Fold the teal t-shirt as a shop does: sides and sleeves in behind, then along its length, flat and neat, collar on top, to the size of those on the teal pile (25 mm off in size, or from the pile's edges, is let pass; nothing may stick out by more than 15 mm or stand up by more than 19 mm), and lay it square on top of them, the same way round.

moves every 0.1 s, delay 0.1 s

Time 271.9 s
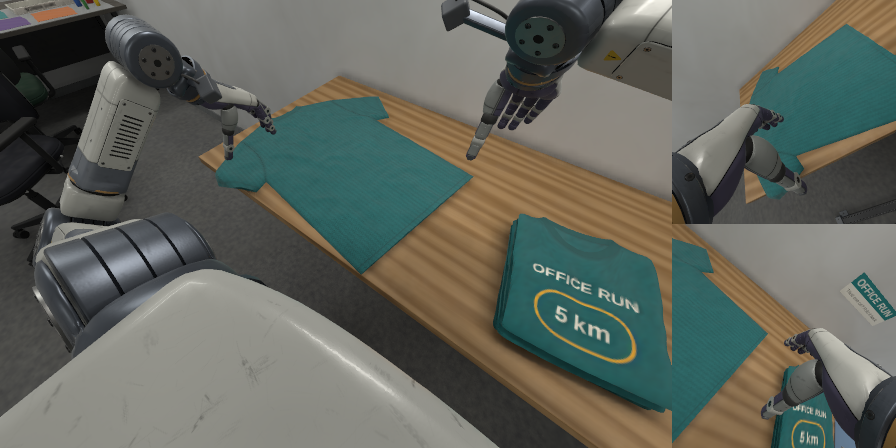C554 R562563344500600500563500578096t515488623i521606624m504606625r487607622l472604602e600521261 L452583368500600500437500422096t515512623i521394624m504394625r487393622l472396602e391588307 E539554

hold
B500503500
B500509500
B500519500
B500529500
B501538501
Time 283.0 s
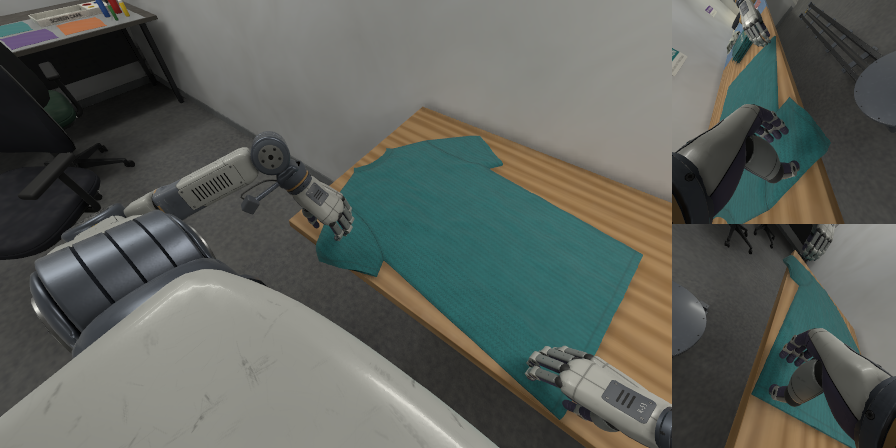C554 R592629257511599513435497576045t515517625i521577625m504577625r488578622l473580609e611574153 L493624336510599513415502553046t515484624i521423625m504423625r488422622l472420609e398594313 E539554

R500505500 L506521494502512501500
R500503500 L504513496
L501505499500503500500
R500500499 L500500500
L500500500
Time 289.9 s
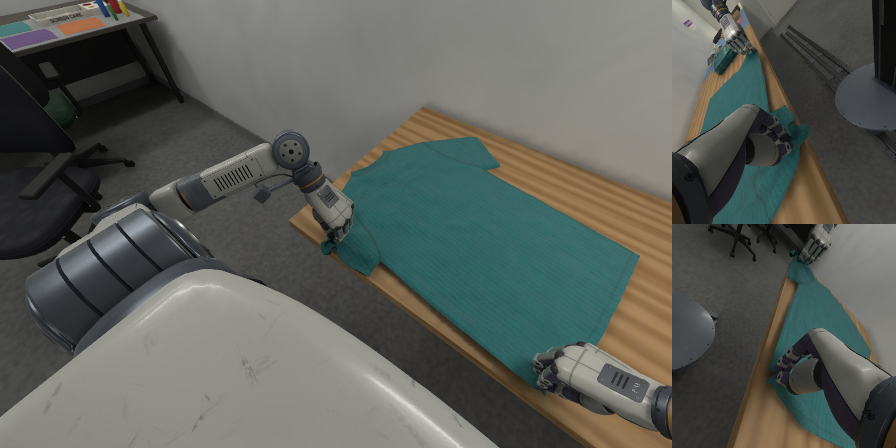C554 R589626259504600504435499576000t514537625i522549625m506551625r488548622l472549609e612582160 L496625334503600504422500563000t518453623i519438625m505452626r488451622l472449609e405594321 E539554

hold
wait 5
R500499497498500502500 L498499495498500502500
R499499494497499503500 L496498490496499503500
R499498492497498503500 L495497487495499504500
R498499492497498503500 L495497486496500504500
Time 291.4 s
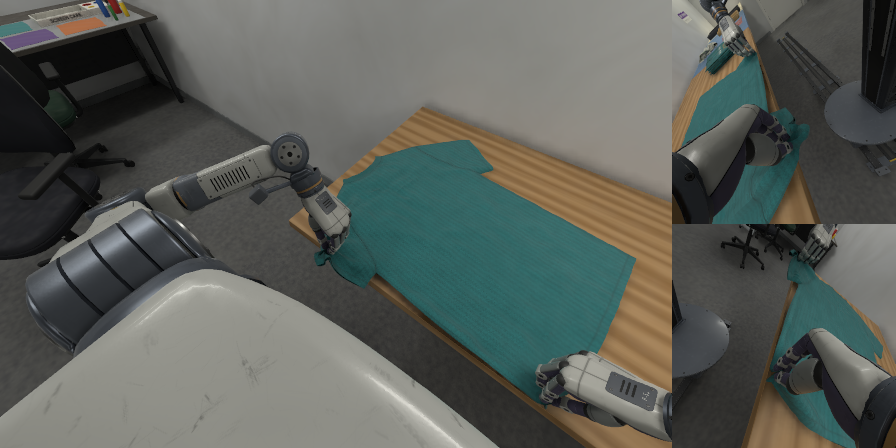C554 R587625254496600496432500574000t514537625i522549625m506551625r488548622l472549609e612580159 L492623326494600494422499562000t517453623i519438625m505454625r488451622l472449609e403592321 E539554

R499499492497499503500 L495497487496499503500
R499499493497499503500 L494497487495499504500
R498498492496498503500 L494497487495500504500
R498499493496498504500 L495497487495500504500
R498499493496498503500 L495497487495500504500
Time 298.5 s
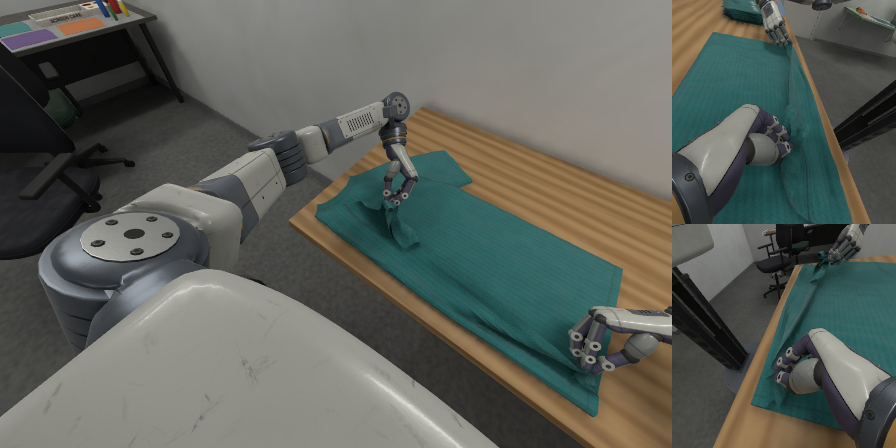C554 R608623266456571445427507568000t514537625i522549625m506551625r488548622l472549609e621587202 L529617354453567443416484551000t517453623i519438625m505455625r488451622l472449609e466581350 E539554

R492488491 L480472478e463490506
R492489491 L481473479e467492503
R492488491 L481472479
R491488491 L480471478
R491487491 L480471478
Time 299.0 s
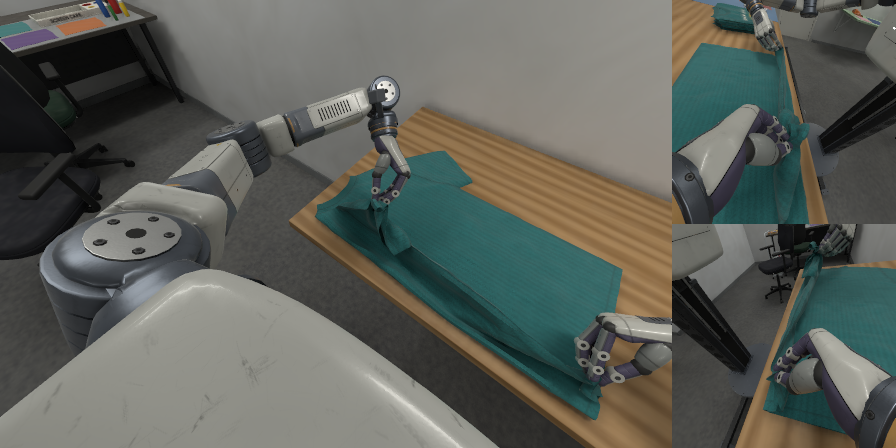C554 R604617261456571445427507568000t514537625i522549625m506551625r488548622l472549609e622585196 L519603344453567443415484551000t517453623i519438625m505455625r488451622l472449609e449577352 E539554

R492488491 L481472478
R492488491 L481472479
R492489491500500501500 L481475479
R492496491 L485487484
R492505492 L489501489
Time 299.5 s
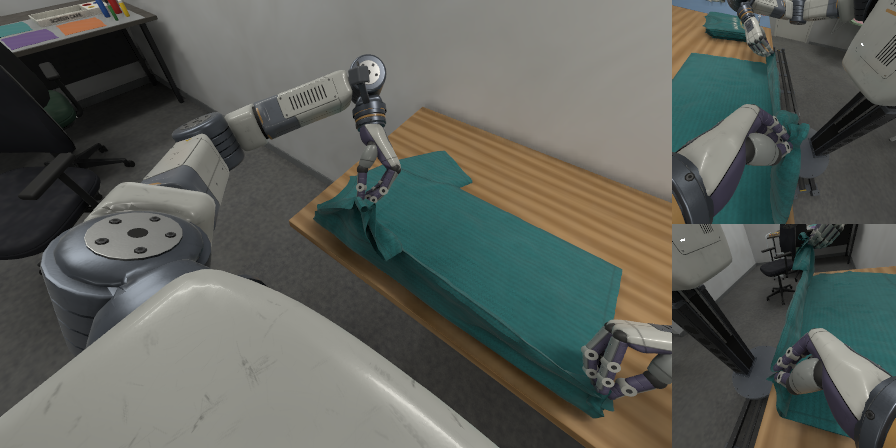C554 R600612257455571446427506568000t514537625i522549625m506551625r488548622l472549609e622583190 L510591333453567443415484551000t517453623i519438625m505455625r488451622l472449609e437574351 E539554

R492510493 L492509493
R493510493 L492511493
R492510492 L491510492
R493509493 L492510493
R497506498 L498506499
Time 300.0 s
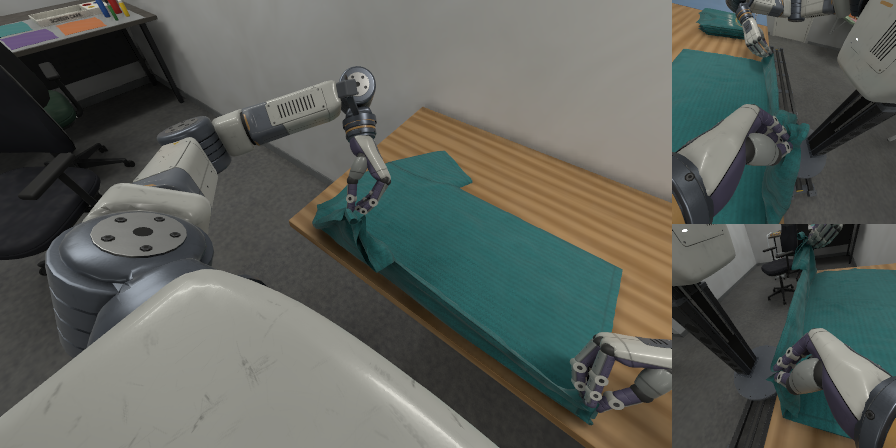C554 R596617253455571445427506568000t514537625i522549625m506551625r488548622l472549609e621584186 L505595329453567443415484551000t517453623i519438625m505455625r488451622l472449609e432575349 E539554

R503502503 L504503506
R506500507 L508501510
R506499507 L509502511
R505502507 L510508512
R505506507 L512515514e515503503
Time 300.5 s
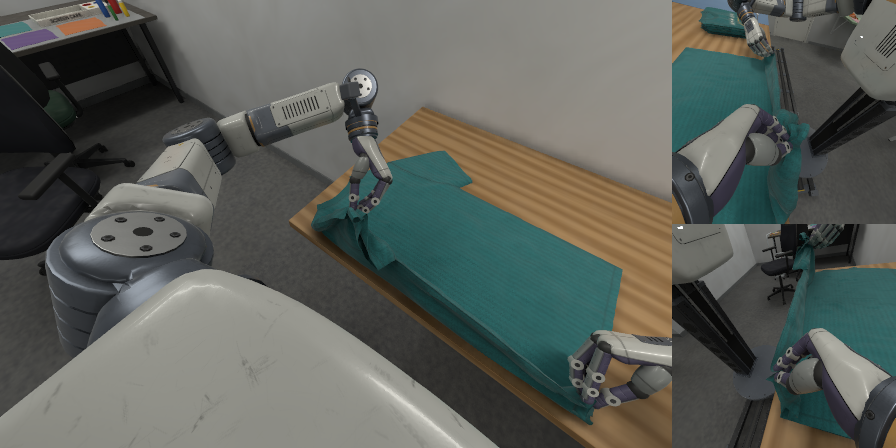C554 R598617256455571445427506568000t514537625i522549625m506551625r488548622l472549609e621585188 L509597333453567442415484551000t517453623i519438625m505455625r488451622l472449609e436576350 E539554

R506508507 L513520516
R507509507 L514521517
R506509507 L514521516
R506508506 L513521516
R506508507 L513521516
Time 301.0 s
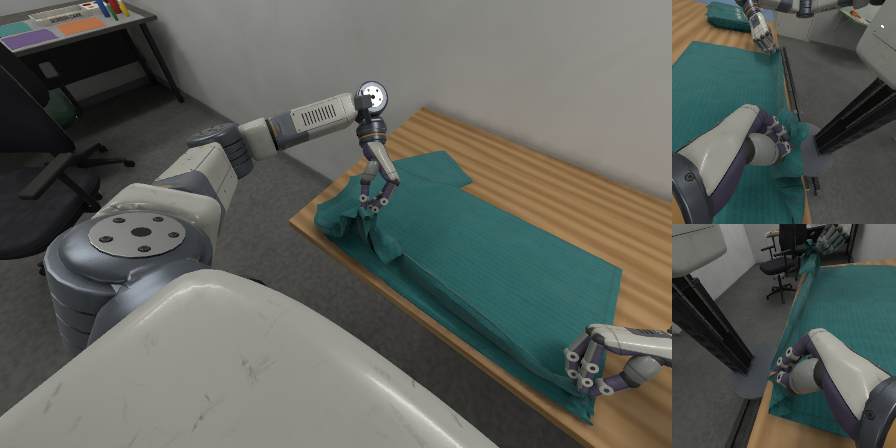C554 R601621259455571445427506568000t514537625i522549625m506551625r488548622l472549609e621587193 L515607341453567442415484551000t517453623i519438625m505455625r488451622l472449609e445579351 E539554

R506508507 L514521516
R506509507 L514521516
R506509506 L514521516
R505509506 L513521516
R506508507 L514521516
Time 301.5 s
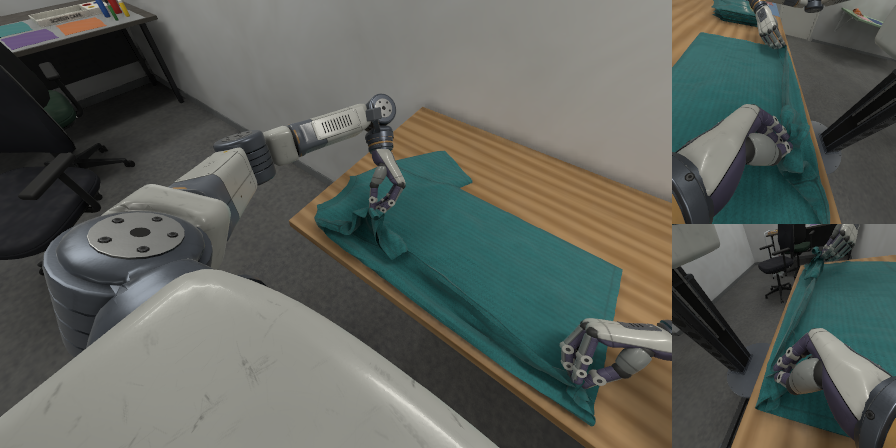C554 R603626262455571445427506568000t514537625i522549625m506551625r488548622l472549609e620589197 L522618350453567442415484551000t517453623i519438625m505455625r488451622l472449609e456582350 E539554

R506508507 L514521517
R506508507 L514521517
R506509507 L514521516
R505508506 L513519515
R504505504 L508513510
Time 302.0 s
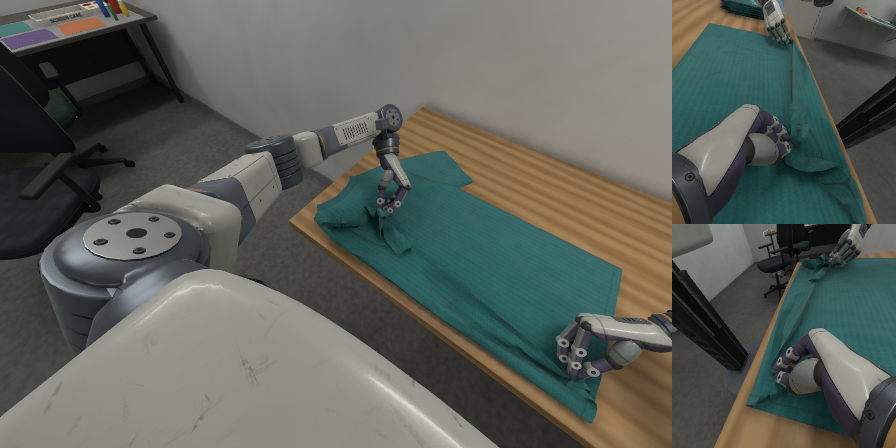C554 R606630266455571445427506568000t514537625i522549625m506551625r488548622l472549609e620590202 L529628358453567442415485551000t517453623i519438625m505455625r488451622l472449609e472583349 E539554

hold
hold
R499500500
hold
hold
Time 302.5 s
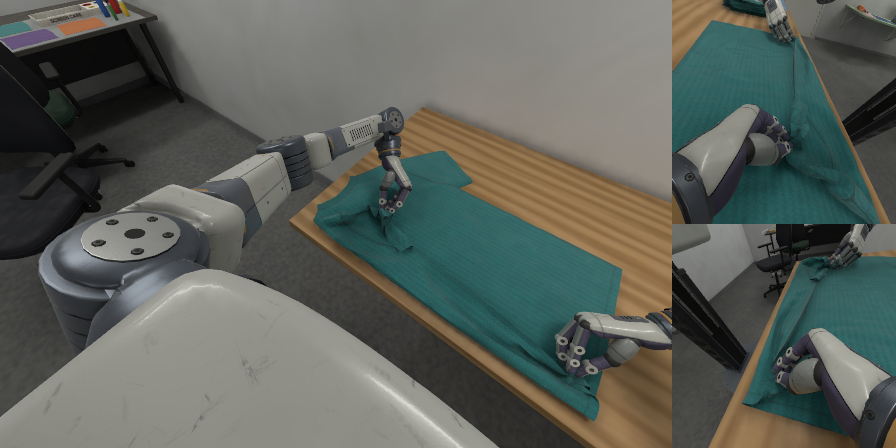C554 R607630266455571445427506568000t514537625i522549625m506551625r488548622l472549609e620591203 L530630359453567443415484551000t517453623i519438625m505455625r488451622l473449609e474583349 E539554

hold
hold
R502500502 L502500502
R505500504 L503500505
R507500506 L505500507
R507500506 L504500507
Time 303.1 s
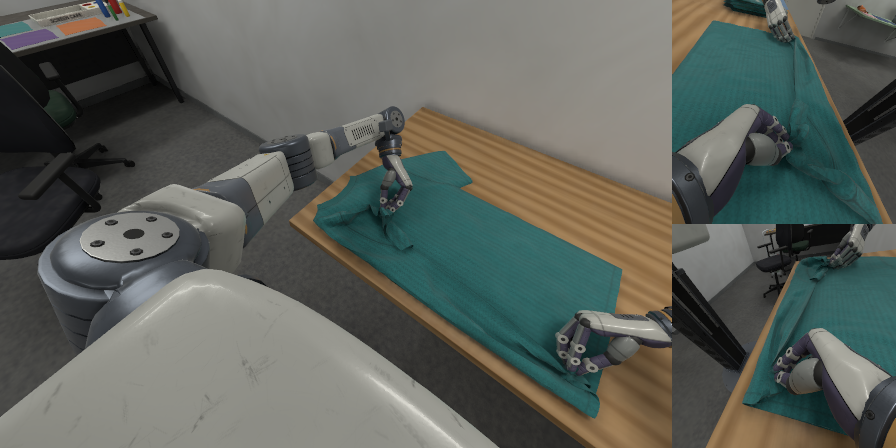C554 R608630268455571445427506568000t514537625i522549625m506551625r488548622l472549609e619591205 L531630360453567442415484551000t517453623i519438625m505455625r488451622l473449609e477582348 E539554

R506500506 L504500506
R505500506t506539479i496478489m499490495 L504500506r500499500l500499500
R505500504t505527488i498489495m499498498r499507501l498507501 L503500505t501481490i501512496m499499498r499493501l498493501
R505500502t502501497i499510500m499512500r499520502l497517502 L502500503t499509500i502497500m499486501r499482501l498484501
R504500501t502481500i501526501m500524501r499530501l500528500 L501500502t498529502i502487501m499468503r499474500l499476500
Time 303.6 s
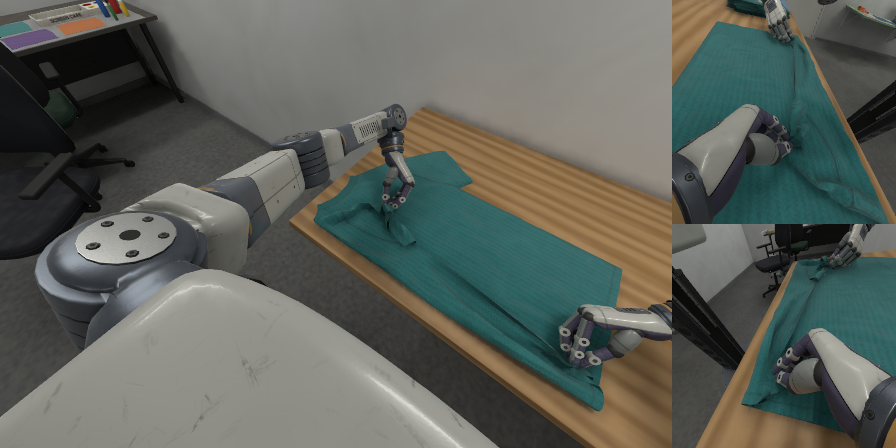C554 R611630270455571445427506568000t513539624i523552626m504554625r487555623l472555610e619590208 L532630363453567442415484551000t518451622i520436625m504452624r487444623l472443610e482579348 E539554

R503500501t502475500i500526499m500521500r500520499l501524499 L501500502t497535502i501486500m500472501r501482499l500479500
R503501501i498521499m500516500r502511497l502518498 L502500502t498527501l500484499
R503501501t500491500i498508499r502508497l502512497 Lt499510500m500493499r501493499l500485498
R503500501m500503500r501504499l501508498 L502501501i500499500m500497500r500495500l500488498
R503499500t500501500i500499500l500503499 L501501501t500499500r500497500l499491498
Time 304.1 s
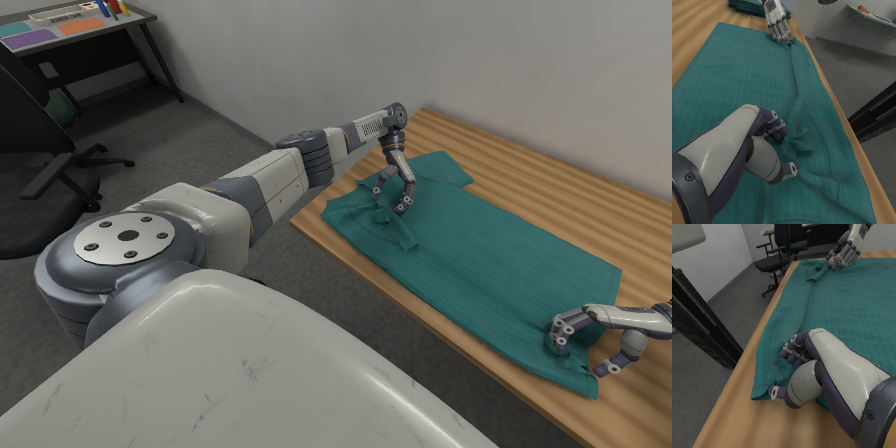C554 R612630270455571445427506568048t515515624i521578625m504578625r488579621l474584608e620590209 L533629364453567443415484551048t515485624i521422625m504423625r488422621l475417608e484579347 E539554

R503499500t500501500r499499501l498497501 L501500502
R504500501l498495502 Ll499498499
R504500501l499496501 L501500502l499499500
R503500501r500499500 L502500502l499502501
R503500501l500499500 Ll499502501
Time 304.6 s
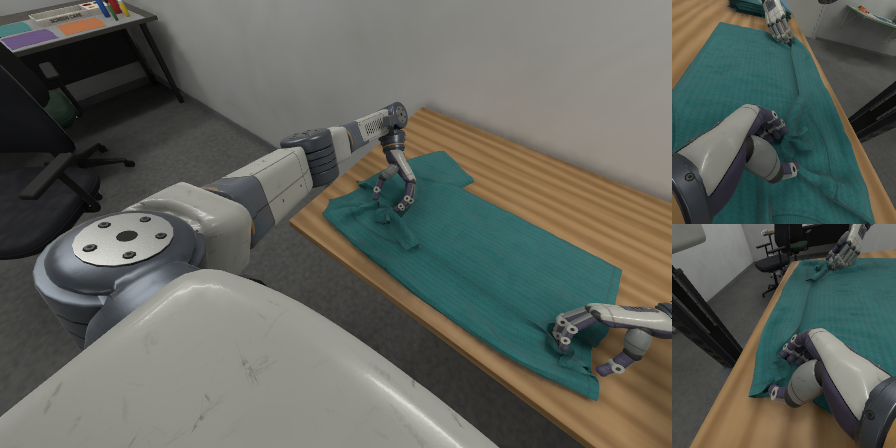C554 R614630270455571445427506568046t515516624i521578625m504578625r487578622l473580609e620589210 L533629365453567442415484551047t515484624i521422625m504422625r488422621l474414608e487577347 E539554

R503500501 L501500501l498502501
R504500501 L501500502l497503501
R503500500 L501500502l497504501
R503500500e503494501 L501500502l497504501
R504499501500501499500e505491499 L501500503501500500500l498503500
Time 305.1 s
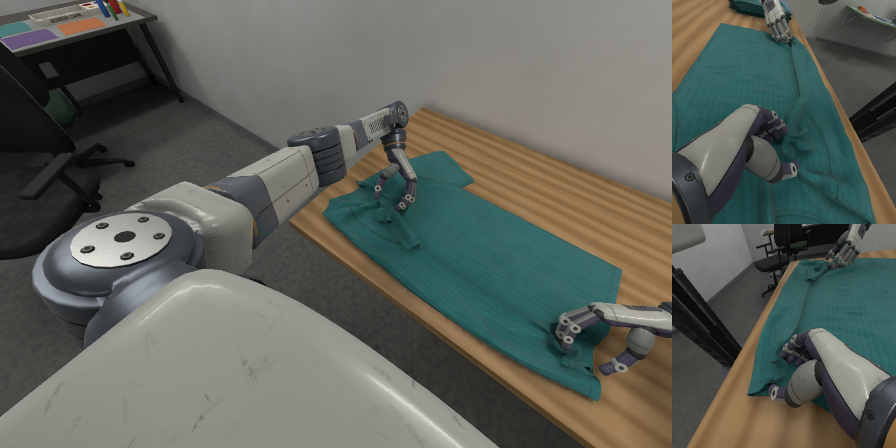C554 R616630271455571445427506568046t515516624i521578625m504578625r487578621l473580609e620588211 L534629365453567443415485551047t515484624i521422625m504422625r488422621l473419609e490576346 E539554

R506494503503503495500e507488492 L503496505505499497500l498503500
R506488505506505491500e508488485 L505491506510497495500
R506484506508506489500 L504485507513496493500l499500500
R506483506508506488500 L505484506514496492500l501499500e459498512
R508484505508507488500 L506484507514496491500
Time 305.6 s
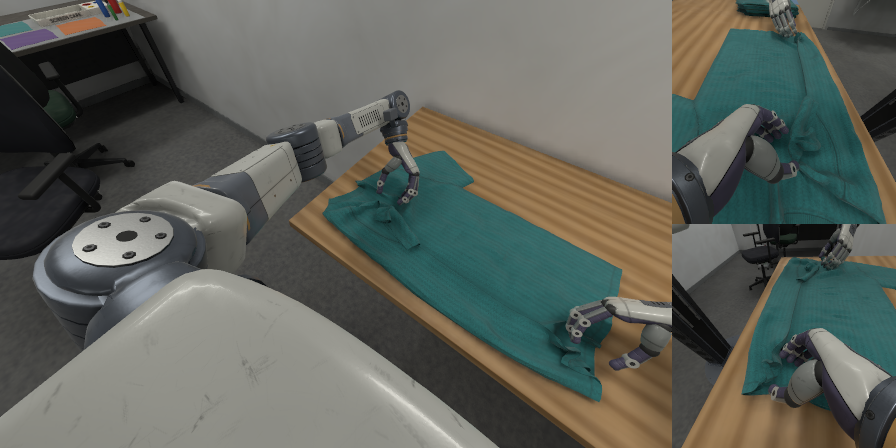C554 R619625273462581455434510574046t515516624i521578625m504578625r487578621l473580609e624583205 L537625369461579453412484545047t515484624i521422625m504422625r488422621l471421609e476576350 E539554

R509484506508507487500 L507485507514495491500
R508484506508507487500 L506485508514495492500
R506484506508507488500 L506485507514496492500
R504489504506505492500 L504490505510497494500
R502495502503502496500 L502495502
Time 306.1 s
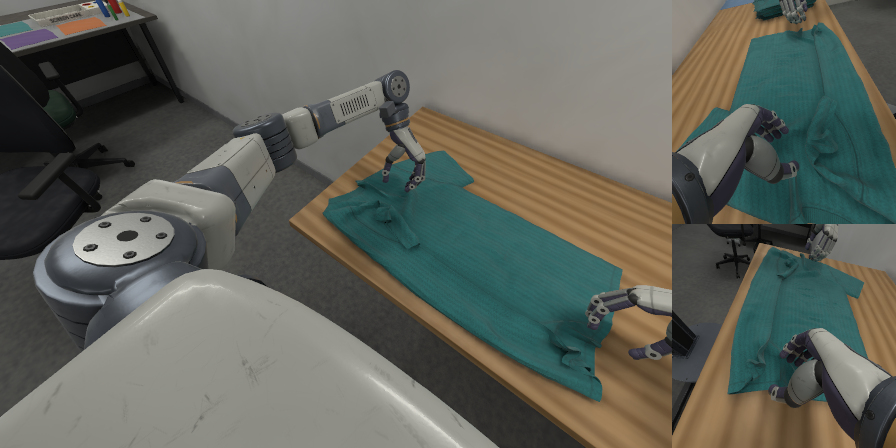C554 R623618277475592470445512582046t515516624i521578625m504578625r487578621l473580609e625578196 L540618373476592471407487535047t515484624i521422625m504422625r488422621l472420609e464574353 E539554

hold
hold
hold
R495501497504498498500t500509500i500491500m500491500r500491500l500490500 L496501494503503497500t500495500i500505500m500505500r500505500l500506500
R490502495507495496500t500504500i500498500m500499500r500495500l500495500 L491501487506506494500
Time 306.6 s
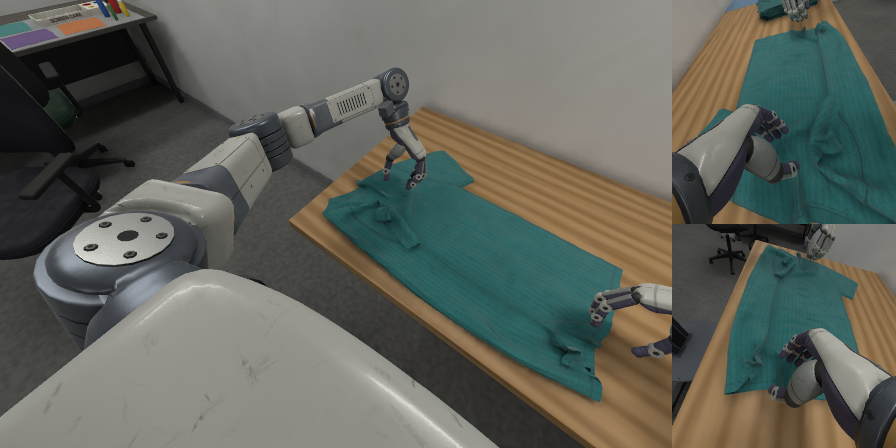C554 R622618277477593472444511582043t515518624i521576625m504576625r487576622l473578609e625578195 L540618372477593472407488536045t515483624i521423625m504423625r488423622l472421609e461575353 E539554

R487501493509493494500t501517497i500492499m500496499r500495500l500495500 L488501483508507492500i500505500m500505500r500505500l500506500
R486501493509493494500t500503500i500496500m500495500r500495500l500495500 L488501483508507492500t500496500i500505500m500505500r500505500l500504500
R486501494510494494500t499501501i500497501m500496501l500495500 L489502484507507492500i500505500m500505500r500505500
R487502494510494494500t499499502i500498501m500496501 L489502485507507492500t500497500m500503500r500503500
R488502494509493494500t500505499i500497499m500499499 L489502485507507492500i500501500l500501500e472500496
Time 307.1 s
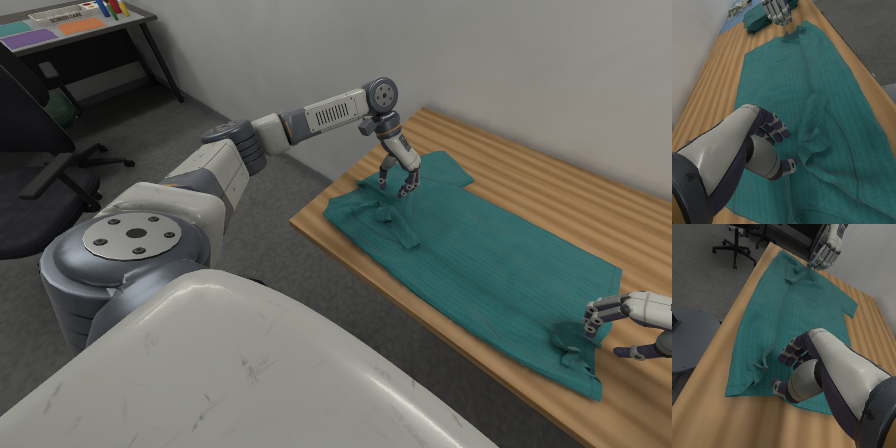C554 R616618274490599486436504577029t515525624i521569626m504569626r487567622l473569609e624578185 L534619365488598488411495546031t515477624i521432625m504431625r488431621l472428609e447578351 E539554

R487502493509493494500t502520494i500489497m500494498 L489502484507507492500t501491498i500505499m500502499
R488503494509494494500t500506498i500496499m500498499 L489503484507507492500t500498500i500502500m500501500
R489504494509494495500t501510497i500494499m500496499 L490503486507507492500t500493498i500504499m500502499
R490505495508494495500t499489503i500505502m500501501 L491505487507506493500t499503501i500497500m500499500
R491507495506495496500t499490503 L493507489506505495500
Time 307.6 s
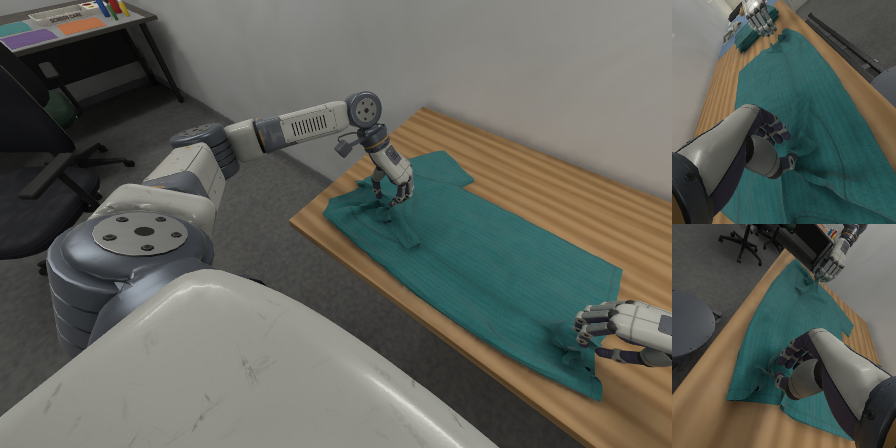C554 R611620272501600501428500570011t516538621i521562624m504565624r487567621l473569609e622576176 L530620358501600501417500556022t515471623i521435625m504433624r488431621l472429609e434578349 E539554

R492508496505496496500 L494509490505505496500i500497501m500499501
R493509496505496496500e498495490 L495509491505505496500
R494509497505496495500 L494509491505505496500
R494509496504496496500 L494508491505505497500
R496506497503498497500 L496506494503503498500
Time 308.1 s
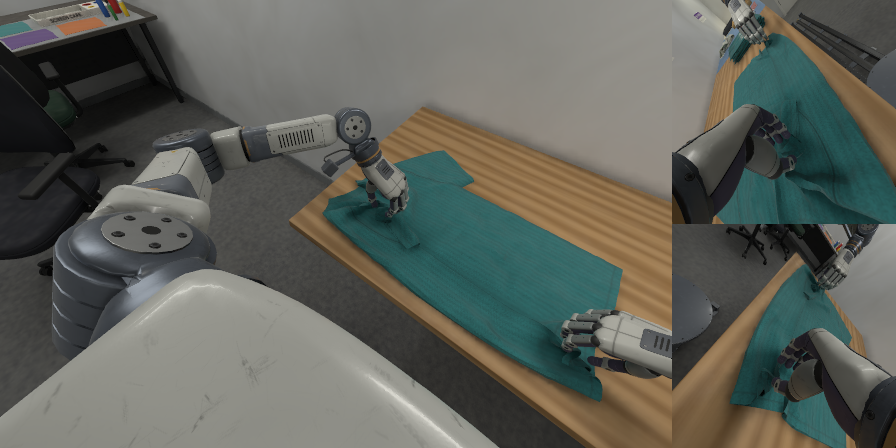C554 R608624270508599509424500565024t515528624i521566626m504566625r487567621l473569609e621574172 L527625354508599510422500562028t515474624i521432626m504432625r488431621l472429609e428578346 E539554

hold
hold
hold
R500503500 L501504500
R500507499 L501507501
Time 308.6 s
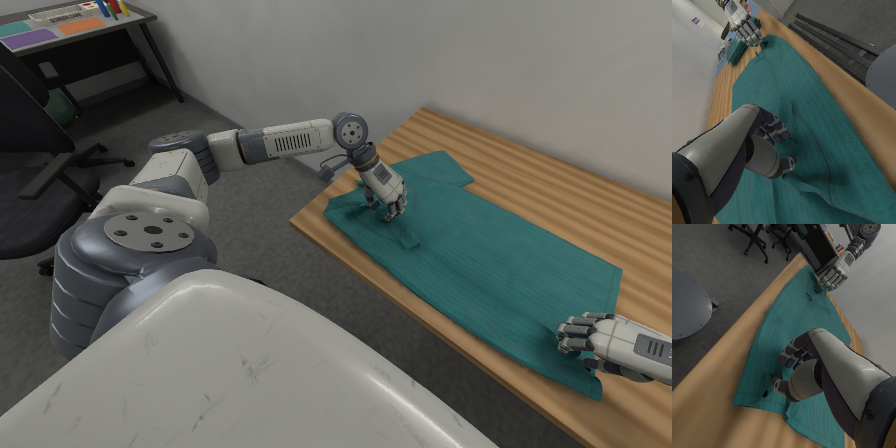C554 R608625270509599511423500564024t515528624i521566626m504566625r487567621l473569609e620574171 L527626353509599511422500563028t515474624i521432626m504432625r488431621l472429609e427579346 E539554

R500509499 L501509501
R500509499 L501509501
R500509499 L500509501
R500510498 L500509501
R500509498 L500508501
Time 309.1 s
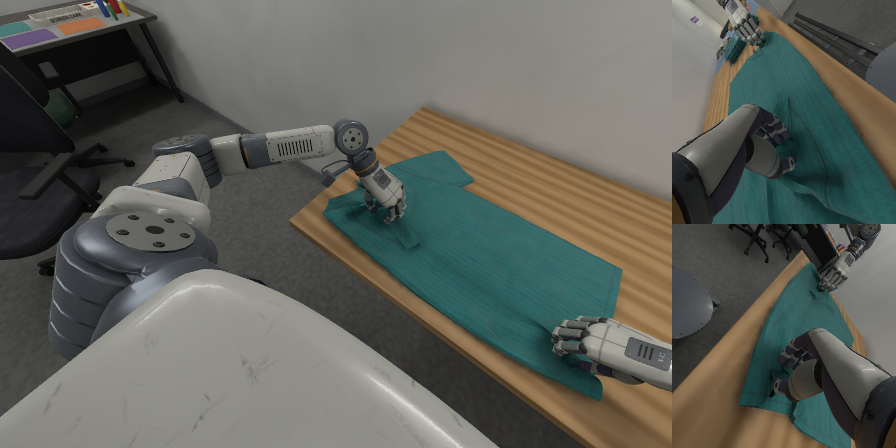C554 R608630269509599511423500564024t515528624i521566626m504566625r487567621l473569609e620575170 L527630353509599511422500563028t515474624i521432626m504432625r488431621l472429609e428580345 E539554

R500508499 L501508501
R500505499 L501506501
R500503500
hold
Rt500505500i500494500m500496500r500495500l500495500 Lt500495500i500505500m500505500r500505500l500505500
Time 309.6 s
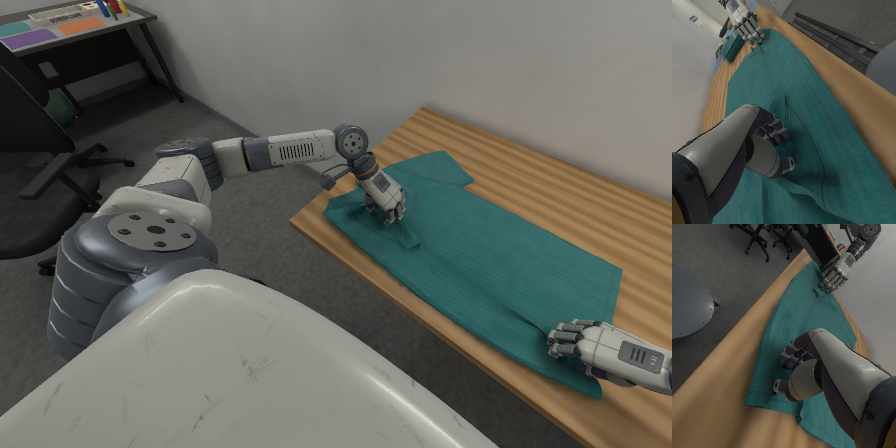C554 R608632269509599511423500564024t515528624i521566626m504566625r487567621l473569609e620576170 L528632354509599511422500563028t515474624i521432626m504432625r488431621l472429609e429581345 E539554

hold
Rt500505500i500494500m500496500r500495500l500495500 Lt500495500i500506500m500505500r500505500l500505500
Rt500504500i500494500m500496500r500495500l500495500 Lt500496500i500506500m500506500r500505500l500505500
Rt500504500i500494500m500496500r500495500l500495500 Lt500496500i500506500r500505500l500505500
Rt500504500i500494500m500496500r500495500l500495500 Lt500496500i500506500m500506500r500505500l500505500
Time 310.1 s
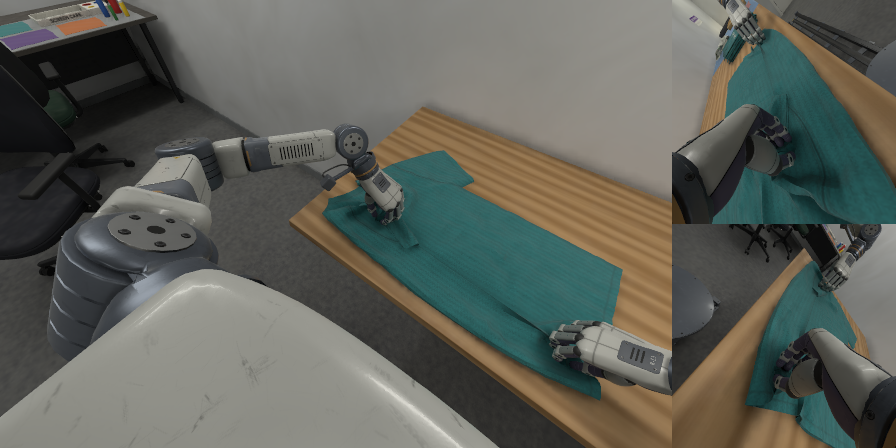C554 R608632269509599511423500564009t515534624i521557626m504560625r487559622l473561609e620576170 L528632354509599511422500563013t515468624i521440626m504440626r488439622l472437609e429581345 E539554

Rt500504500i500493499m500495500r500495500l500495500 Lt500496500i500507500m500506500r500505500l500505500
Rt500505500i500493499m500495500r500495500l500495500 Lt500496500i500507500m500506500r500505500l500505500
Rt500505500i500494499m500495500r500495500l500495500 Lt500496500i500507499m500506499r500505500l500505500
Rt500506500i500495499m500495500r500495500l500495500 Lt500495500i500508498m500506499r500505500l500505500
Rt500508500m500495500r500495500l500495500 Lt500494500m500506500r500505500l500505500
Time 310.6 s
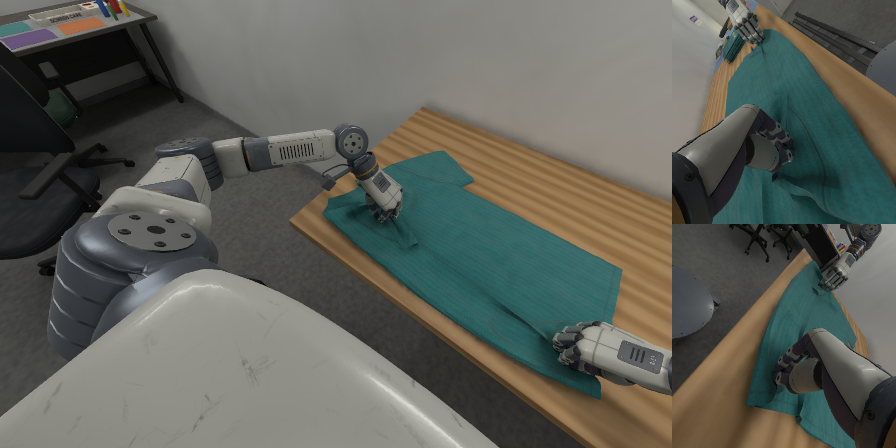C554 R608632269509599511423500564000t515537625i521551626m504553625r487552622l473553609e620576170 L528632354509599511422500563001t515464625i521448626m504448626r488446622l472445609e429581345 E539554

Rt500509499m500495500r500495500l500496500 Lt500493500m500506500r500506500l500505500
Rt500505498i500497499 Lt501488496i499507497m501504498r500506500l500505500
Rt502522493i499488495m501493497 Lt503472488i498515493m501508495
Rt504536484i497481491m501490494 Lt505459479i497522489m501512493
Rt506546476i496477488m501487493 Lt506456477i498524488m501513493
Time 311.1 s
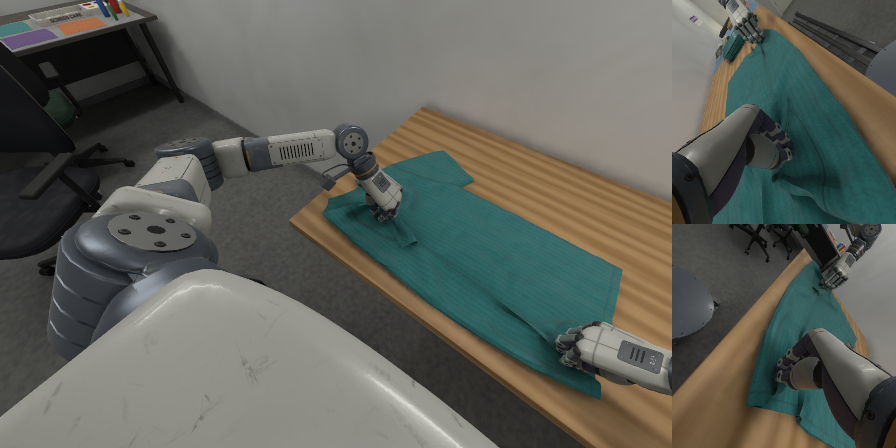C554 R608632269509599511423500564000t514541626i522546624m504551626r487547622l473549609e620576170 L528632354509599511422500563000t513463625i518450625m505450626r488453622l472451609e429581345 E539554

hold
Ri496483490
hold
Lm499514492
hold
hold
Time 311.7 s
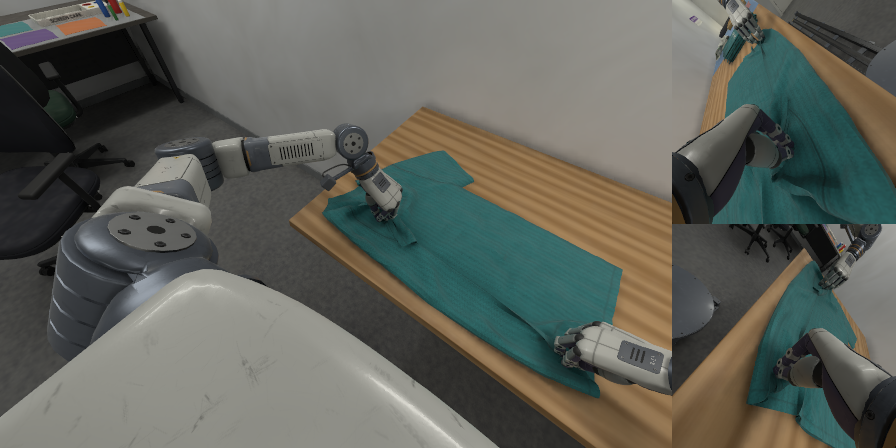C554 R608632269509599511423500564000t514544625i522546624m507553627r487547622l473549609e620576170 L528632354509599511422500563000t514462625i521451625m505449626r488453622l472451609e429581345 E539554

hold
Lt507459477
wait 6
R502497500 L501497502
R504495500 L503494504
R506493501 L504491505
R505493501 L504491504
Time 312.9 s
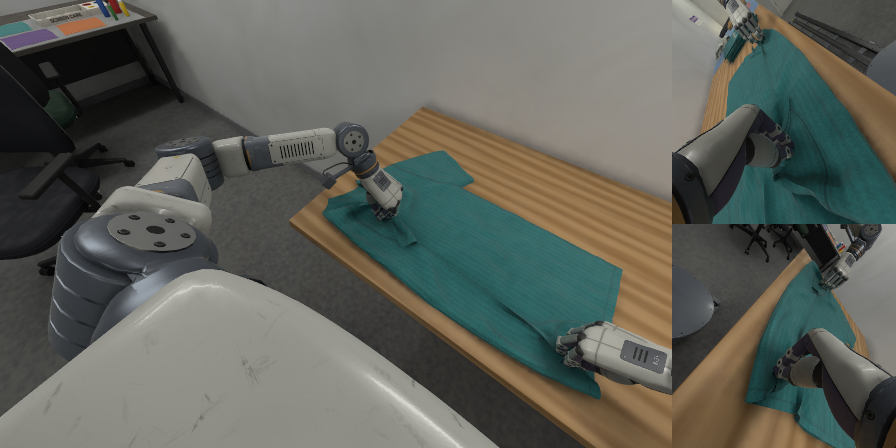C554 R609631269509599511423500564000t514544625i522546624m507553627r487547622l473549609e620576170 L528631355509599511422500563000t514461625i521451625m504450626r488453622l472451609e430581346 E539554

R505492501 L504491504
R504493501 L504492504
R503496501 L502495503
hold
hold
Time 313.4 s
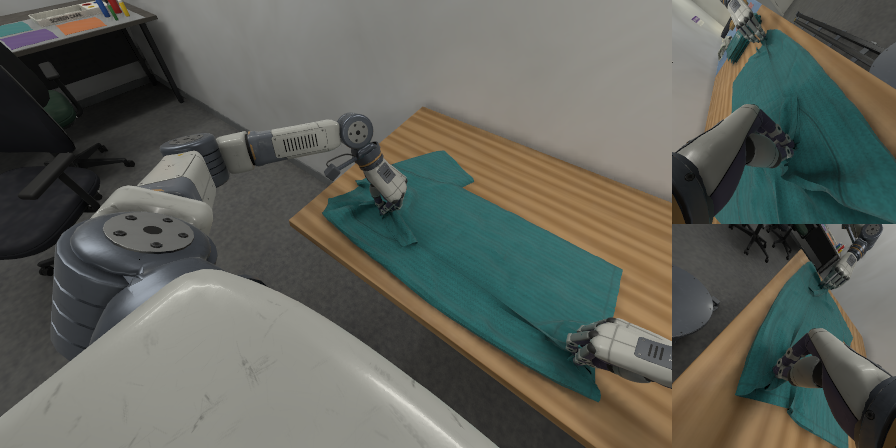C554 R610628269509599511423500564000t514544625i522546624m507553627r487547622l473549609e620575171 L530627356509599511422500563000t514461625i521451625m504450626r488453622l472451609e431580347 E539554

R500499500 L500500500
hold
hold
hold
R502501500 L503499504499500501500
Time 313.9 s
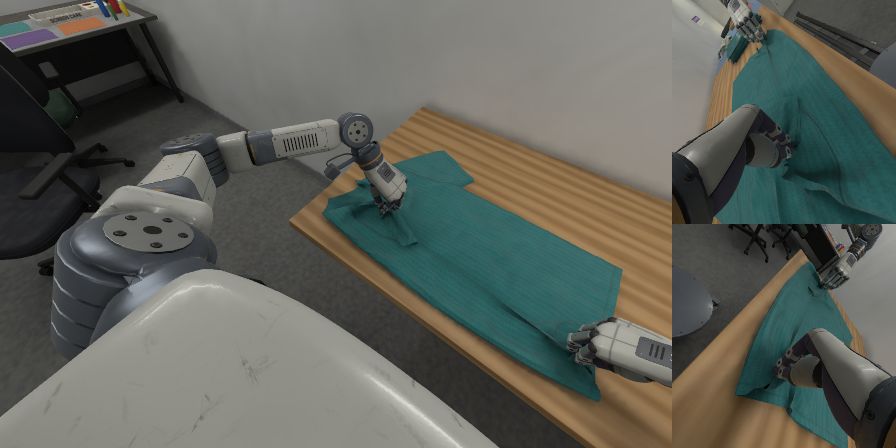C554 R611628269509599511423500564000t514544625i522546624m507553627r487547622l473549609e620575171 L530627356509599511422500563000t514461625i521451625m504450626r488453622l472451609e431580347 E539554

R504501500 L507498508497500502500
R505501500 L509497511496500503500
R505501501 L509498511496500504500
R504501501 L509498511496500503500
R504500501 L508497510496500503500
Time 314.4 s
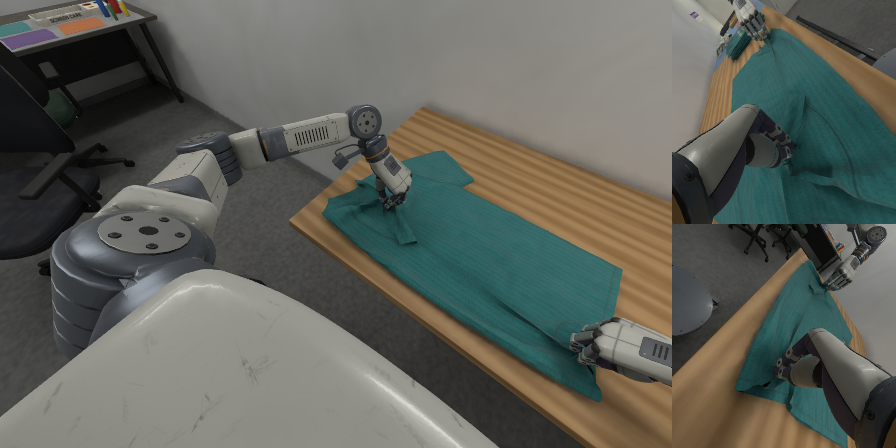C554 R613628270509599511423500564000t514544625i522546624m507553627r487547622l473549609e620575171 L533626361504600505422500563000t514461625i521451625m504450626r488453622l472451609e439581349 E539554

R504500500 L508497510497500503500
R505501500 L508498510497500503500
R505502500 L508500510497500503500
R505502500 L508502509497500502500
R504501500 L508503509498500502500
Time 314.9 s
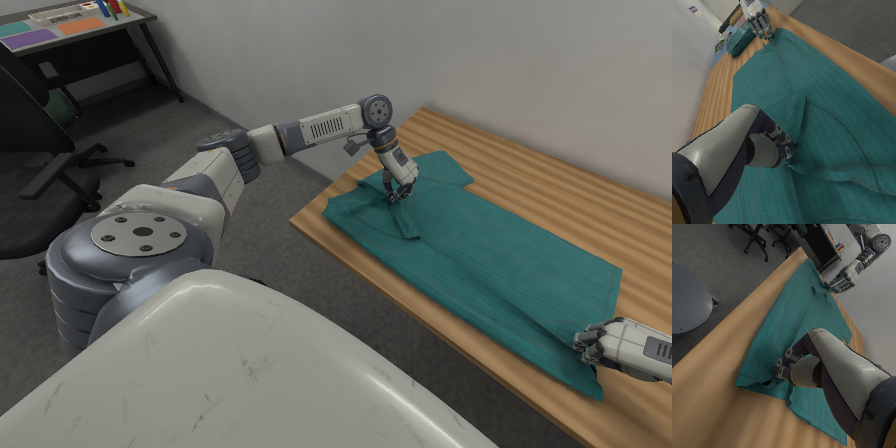C554 R615629270509599511423500564000t514544625i522546624m507553627r487547622l473549609e620576171 L537626366499600499423500563000t514461625i521451625m504450626r488453622l472451609e448581350 E539554

R504501501 L508504509498500502500
R504502501 L507504509498500502500
R505502500 L507504509498500502500
R505502500 L507504509498500502500e517495503
R504502500 L507503508498500502500
